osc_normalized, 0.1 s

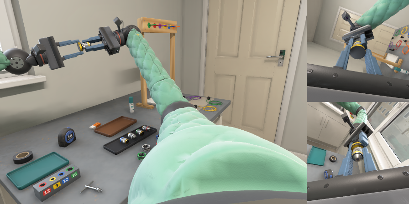R 890 51 401, -54 82 -17, 45 46 76, 23. L 869 80 396, 54 -82 18, 3 -19 -98, 34. Camera 107 -215 408, 95 1 -31, 0 -100 -3

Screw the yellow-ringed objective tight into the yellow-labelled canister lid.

[0.000, -0.004, -0.001, -0.163, 0.242, -0.053, 0.69, 0.000, 0.000, 0.000, 0.171, -0.255, 0.056, 1.00]
